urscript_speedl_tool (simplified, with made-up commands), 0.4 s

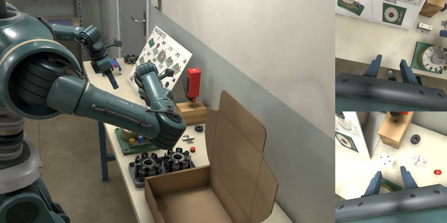R -1 620 1105, 25 89 39, 83 0 -55, 47. L -194 568 1229, 35 93 12, 33 0 -94, 47. Base. Camera 720, 1 49 87, 100 -3 0

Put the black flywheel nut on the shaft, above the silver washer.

right: speedl(in_tool([0.080, 0.187, 0.127, 0.10, 0.05, -0.20]), a=5)
right: rq_move(146)
left: speedl(in_tool([0.000, 0.000, 0.000, 0.00, 0.00, 0.00]), a=5)
left: rq_move(145)
set_base([0.000, 0.000, 0.000])
